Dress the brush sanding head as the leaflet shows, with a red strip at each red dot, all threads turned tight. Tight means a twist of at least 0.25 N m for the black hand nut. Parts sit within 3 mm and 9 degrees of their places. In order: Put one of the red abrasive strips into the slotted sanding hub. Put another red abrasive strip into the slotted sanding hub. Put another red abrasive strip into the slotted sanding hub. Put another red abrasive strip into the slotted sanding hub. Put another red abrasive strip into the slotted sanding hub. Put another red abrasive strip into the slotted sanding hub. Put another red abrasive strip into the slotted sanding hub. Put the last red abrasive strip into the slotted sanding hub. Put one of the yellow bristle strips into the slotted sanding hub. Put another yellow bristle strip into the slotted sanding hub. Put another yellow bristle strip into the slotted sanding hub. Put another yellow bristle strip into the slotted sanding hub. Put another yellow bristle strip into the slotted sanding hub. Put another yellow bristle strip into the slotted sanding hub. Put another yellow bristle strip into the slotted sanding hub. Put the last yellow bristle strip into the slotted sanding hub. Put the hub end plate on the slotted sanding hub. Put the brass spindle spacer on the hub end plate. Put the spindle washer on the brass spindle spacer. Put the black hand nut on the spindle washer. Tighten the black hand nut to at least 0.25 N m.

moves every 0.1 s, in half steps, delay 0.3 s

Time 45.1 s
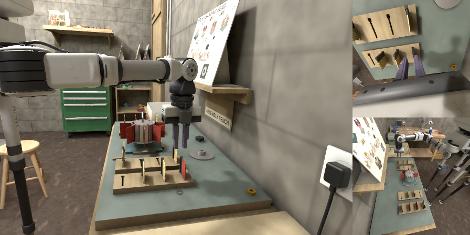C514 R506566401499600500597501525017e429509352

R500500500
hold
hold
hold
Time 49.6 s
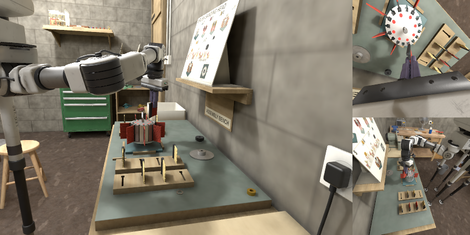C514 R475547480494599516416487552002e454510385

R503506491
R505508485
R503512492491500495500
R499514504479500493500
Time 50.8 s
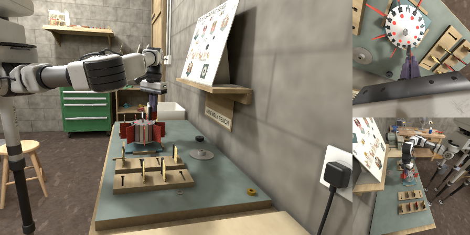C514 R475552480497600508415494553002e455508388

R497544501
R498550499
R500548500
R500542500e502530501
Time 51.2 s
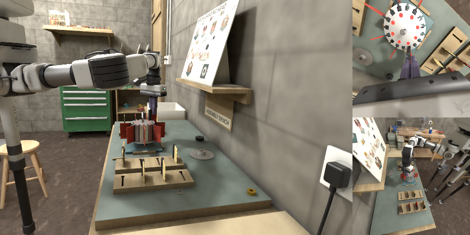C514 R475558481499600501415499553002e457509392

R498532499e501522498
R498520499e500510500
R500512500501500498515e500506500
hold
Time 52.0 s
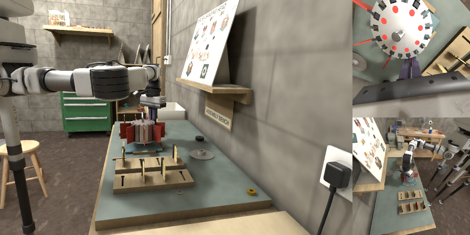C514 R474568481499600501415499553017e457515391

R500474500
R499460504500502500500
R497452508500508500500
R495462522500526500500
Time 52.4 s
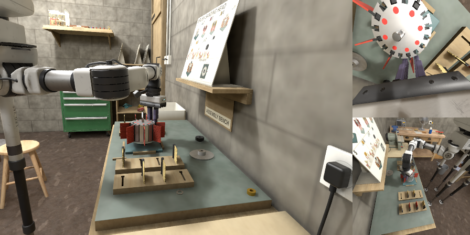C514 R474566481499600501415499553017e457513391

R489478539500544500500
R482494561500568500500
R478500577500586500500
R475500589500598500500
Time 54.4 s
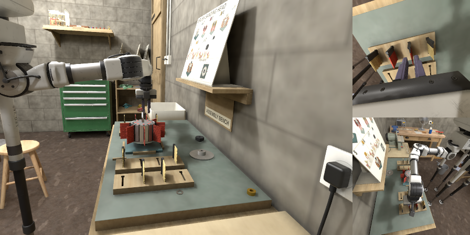C514 R458568541500600499598500522017e456506450

R501522503501498503500
R500536500
R498538499
R500532500
R502522501500500500483
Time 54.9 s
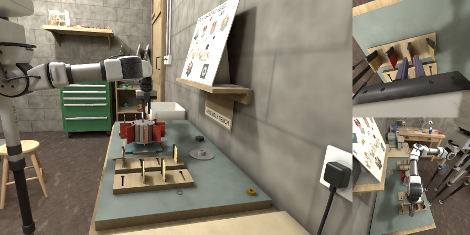C514 R458571541499600500597501523017e457508450

R500512500
hold
hold
hold
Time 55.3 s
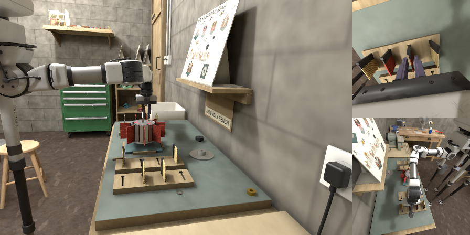C514 R458577541499600500597501523017e457511451

hold
R500496500
R500486500
R500468500500502500500
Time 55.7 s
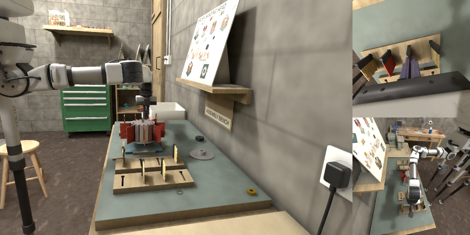C514 R458577541499600500597501523002e457511451

R501440492500510500500
R501412479500520500500
R499390458499544497500
R497384434497568497500
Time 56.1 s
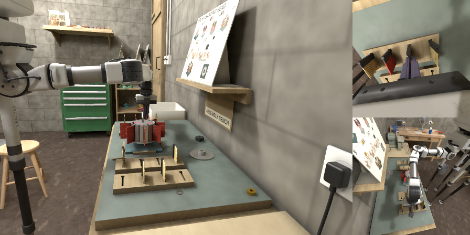C514 R458573541499600500598501522002e457508450

R494400410495592496500
R493426394492606497500
R493460388490614499500
R493482388490616499500
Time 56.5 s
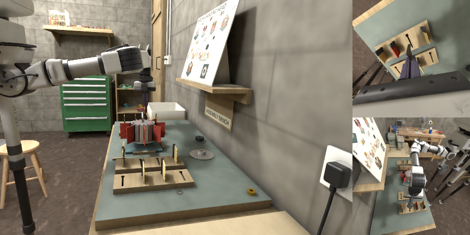C514 R457552531501600499599499487002e457494439

R491498387491616501500e500490405
R489500387492616504500e497500400
R489502387492616506500e493502394
R491502389492614506500e487506392
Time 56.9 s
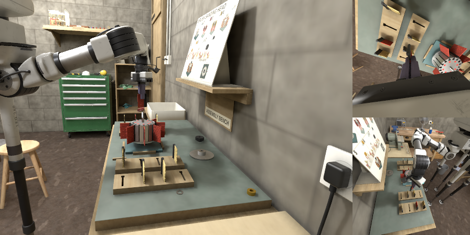C514 R456544509500600493561494421002e456485420

R489502401494606506500e482508397
R491504415496592507500
R493510439498566506500
R496518461498542506500
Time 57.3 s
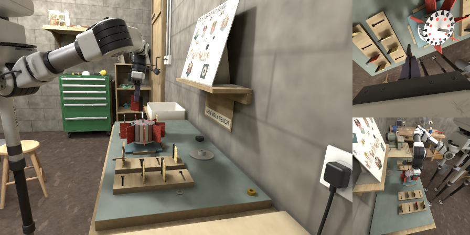C514 R453544487490599492487490401002e454486399

R497518482499520504500
R500512494
hold
hold
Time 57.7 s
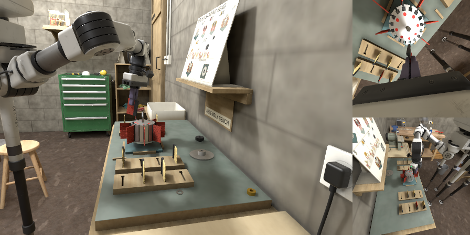C514 R452546476484599495448487415002e450486388

hold
R499508502
R499514502
R500516500
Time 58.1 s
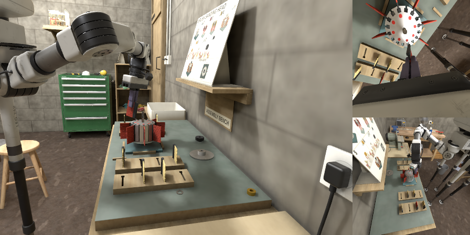C514 R452547476483599495448487416002e450486388

R502512501
R509508503
R513506504501500498500
R506510502503500491500
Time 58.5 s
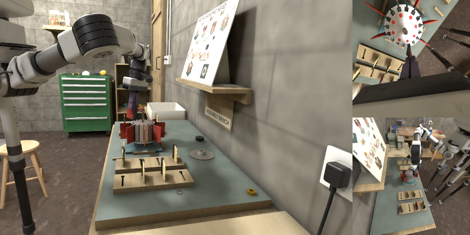C514 R452550476483598495448487416002e450487389

R496512499509498480500e494508479
R496510499508498482500e496512480
hold
hold
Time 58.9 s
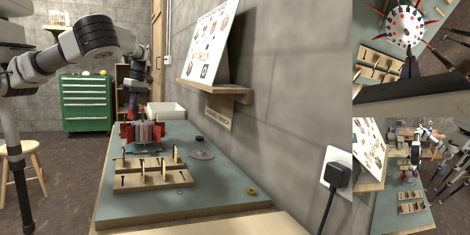C514 R452551476489599497447491415002e450487388

R498510499503500491500
R494520498505500485500
R494534498
R496542499501500496500
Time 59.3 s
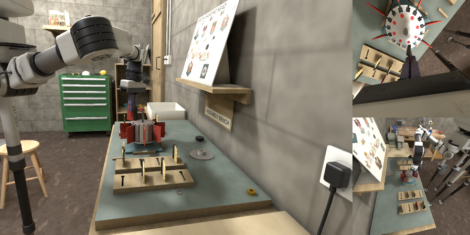C514 R452552476493600498447495415002e450488386

R497550501
R500550500
R500542500
R497530501
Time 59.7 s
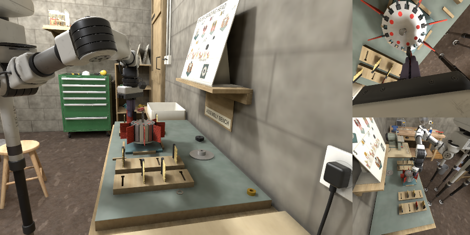C514 R451560475498600500447499415002e450490385

R499520502
R500512500500500500515
hold
hold
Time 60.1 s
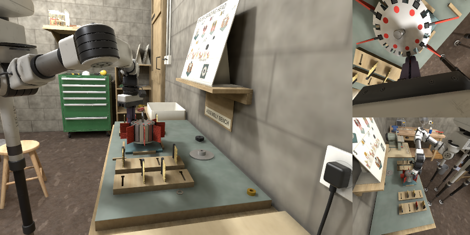C514 R451567475499600500447499415002e451493386

hold
hold
hold
R500498500
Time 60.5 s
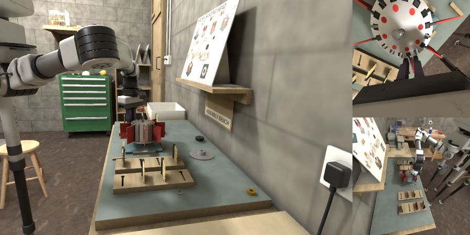C514 R451568476499600500447499415017e451493386

R500488500
R500476500
R499460502500496500500
R499452508500490500500
R499462523500476500500
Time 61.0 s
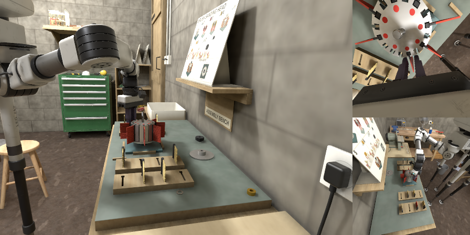C514 R451565476499600500447499415017e451492386

R495480540500458500500
R492494563500434500500e528522560
R490498581501414498500e533528578
R489500591501402498500e532530593
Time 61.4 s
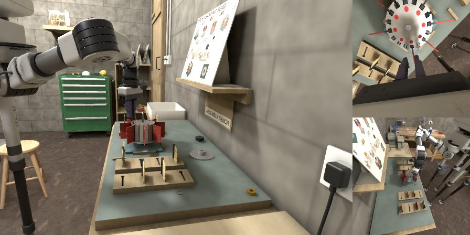C514 R451558480499600500461499408017e452490389

R487500595501396498500
R487500597501394498500
R487502597501394498500
R487500597500394500500
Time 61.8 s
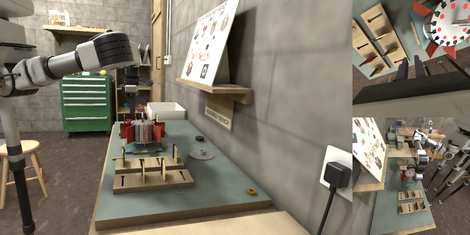C514 R449558497499600500524500403017e458495407

R487502597500394500500
R489504597503396499500
R487512595503398499500
R489532585502408501500
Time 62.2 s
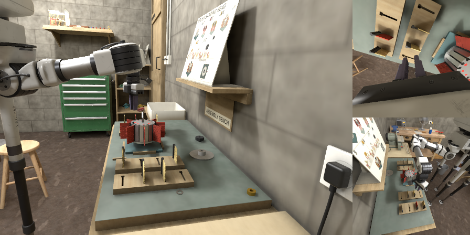C514 R446558517499600499583500445017e460500427

R491548571500422500500
R494550549500444500500
R496536530503464499500
R497518514502484501500
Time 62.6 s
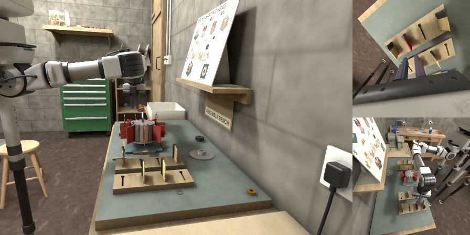C514 R444563534499600500600501506017e458505444

hold
R500500500500500500500
hold
hold
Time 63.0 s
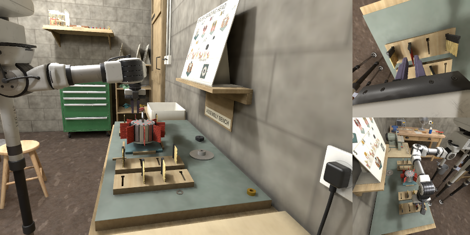C514 R443568538499600500598501522017e457508448

R501510498
R503522499
R503534499e502524501
R500540500500498500500
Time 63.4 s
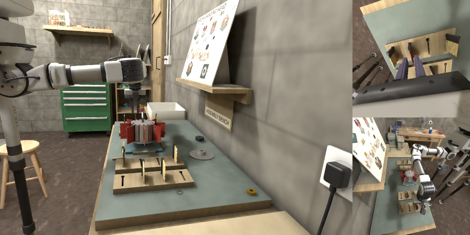C514 R443569538499600500598501522017e458509448

R500534500
R500522500500500500483
R500508500
hold
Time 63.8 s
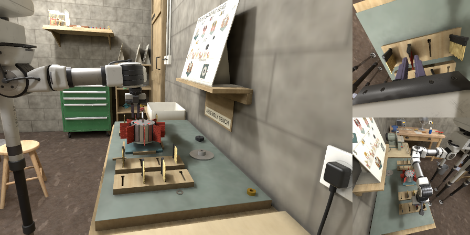C514 R444576538499600500597501523017e458513448

R500500500
hold
hold
R500498500
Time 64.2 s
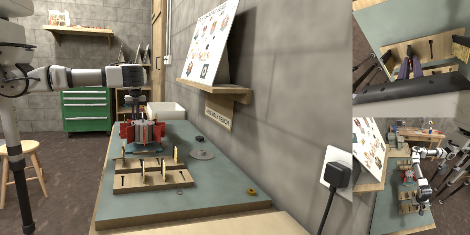C514 R444577538499600500597501522003e458513448

R500488500
R501470498
R502438494501508498500
R504412487501520498500
R511390474499544497500
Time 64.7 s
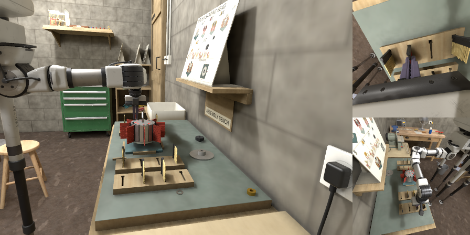C514 R444576538499600500597501522002e458512448

R516386459496568499500
R523402444496590499500
R527428433495604496500
R526460429494612498500
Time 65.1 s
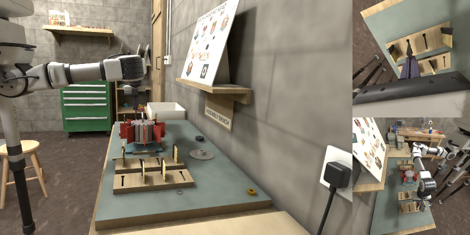C514 R445557534500600500600500502002e458501443

R524482428494614500500
R526496429494616500500
R526500429493616502500
R523500430493614502500
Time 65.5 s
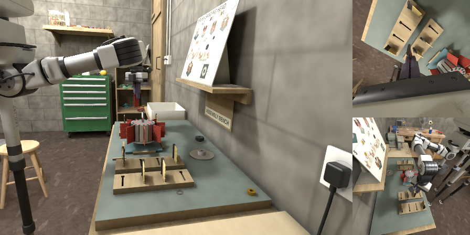C514 R450544521501600496576497435002e458491431

R523500430494614504500
R523500432496614505500e497500425
R523500430496616505500e499516420
R523502432497614508500e492508417
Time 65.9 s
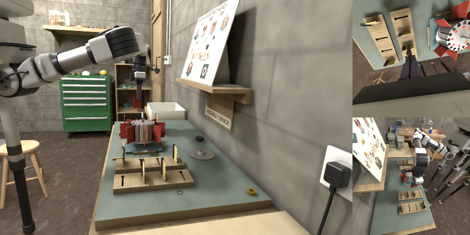C514 R454544506495600493507493400002e456485418

R522500434497612508500e481488418
R522500442500602506500
R519502449501590504500
R514510465501564504500
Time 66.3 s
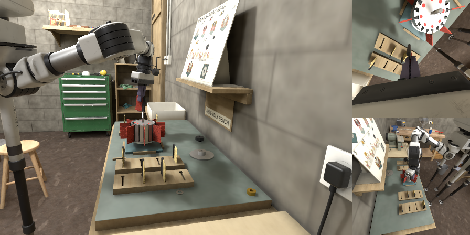C514 R459544493487599498434490426002e454486401

R509516478501540503500
R505516491499520502500
R501512496
hold
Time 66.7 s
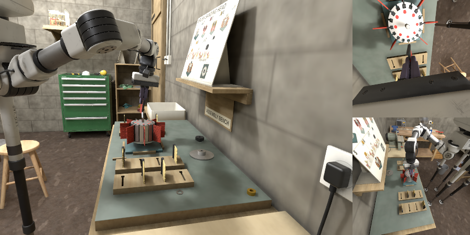C514 R462545483485599506405487472002e450483391

hold
hold
R500506500501498498500
R500512500
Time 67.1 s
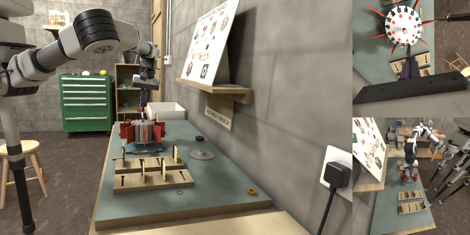C514 R463547483485599507403486478002e450484391

R500514500
R500512500
R508508496
R513508494
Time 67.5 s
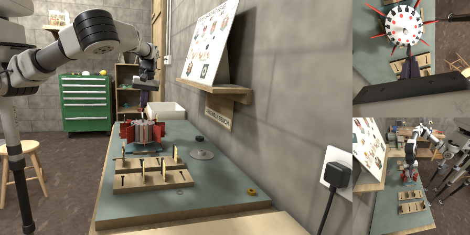C514 R463549483485599507404487477002e450484390

R508512496497500491500
R497512503492500480500
R495510503
hold
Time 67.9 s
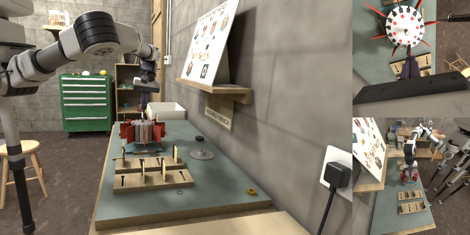C514 R463550482485599507403487477002e450485390

R503502499499500497500
hold
hold
R499508502496498492500e504506506
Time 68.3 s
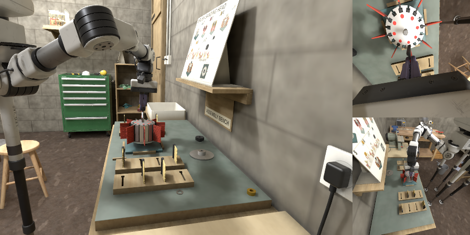C514 R463552483493600503403493477002e450482392

R495518503494498487500e507510511
R495534503e514526509
R497544501497500495500e514530503
R499550502e514532503
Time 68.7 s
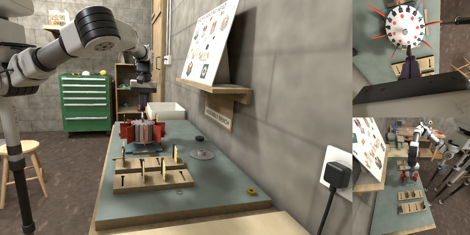C514 R462553483497600501403497477002e450483393

R499550502
R499542502
R500532500502500501500
R500520500
